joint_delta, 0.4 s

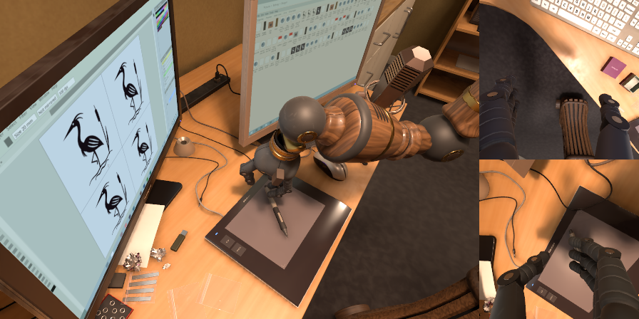R joints -2 11 112 -4 -104 -166, 445 -344 77, 11 -25 -96, -96 22 -16, 31, tips 0 -25 145, 23 23 147, 0 23 147, -23 23 147. L joints 49 0 57 0 -106 90, 698 238 190, 0 0 -100, 0 -100 0, 126, tips 0 76 145, 23 -74 147, 0 -74 147, -23 -74 147. Torso joints 797. Camera 607 66 582, -17 -68 -71, -98 18 7

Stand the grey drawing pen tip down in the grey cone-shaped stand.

R479580496722479497501t500499500i500500500m500500500r500500500 L501499499499501500500
